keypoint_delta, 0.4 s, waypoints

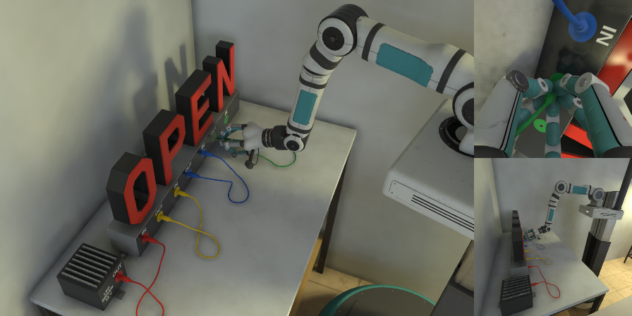R -41 1073 1192, -88 33 33, -4 -76 65, 7, tips 0 -14 143, 11 -4 143, 7 8 142, -6 8 142, -12 -3 143. Base. Camera 1117, 0 70 72, 100 0 0

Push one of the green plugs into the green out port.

R490500504500496505500506496t500512493i481506486m488486487r512485487l520505486 B500500500
